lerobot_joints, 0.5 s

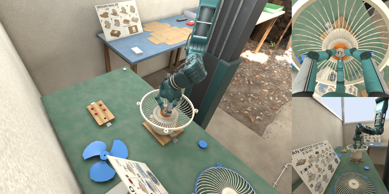R joints -42 -4 111 -42 -112 -89, 315 122 931, 0 1 -100, -46 89 1, 26, tips 0 -22 152, 18 10 152, -19 11 152. Torso joints 828. Base. Camera 680 481 1479, -41 -60 -69, -85 52 5
{"j1.pos": -42.2, "j2.pos": -3.7, "j3.pos": 110.5, "j4.pos": -41.9, "j5.pos": -112.1, "j6.pos": -89.4, "grip.pos": 18, "thumb_x.pos": 0.0, "thumb_y.pos": -21.7, "thumb_z.pos": 151.9, "index_x.pos": 17.7, "index_y.pos": 10.2, "index_z.pos": 152.0, "middle_x.pos": -19.1, "middle_y.pos": 11.0, "middle_z.pos": 152.1, "t1.pos": 827.6, "forward.pos": 0.0, "left.pos": 0.0, "turn_left.pos": 0.0}

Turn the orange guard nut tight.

{"j1.pos": -38.6, "j2.pos": -13.9, "j3.pos": 120.8, "j4.pos": -28.5, "j5.pos": -78.8, "j6.pos": -134.8, "grip.pos": 20, "thumb_x.pos": 0.0, "thumb_y.pos": -23.5, "thumb_z.pos": 153.0, "index_x.pos": 19.9, "index_y.pos": 11.5, "index_z.pos": 152.5, "middle_x.pos": -18.9, "middle_y.pos": 11.5, "middle_z.pos": 152.9, "t1.pos": 827.5, "forward.pos": 0.0, "left.pos": 0.0, "turn_left.pos": 0.0}
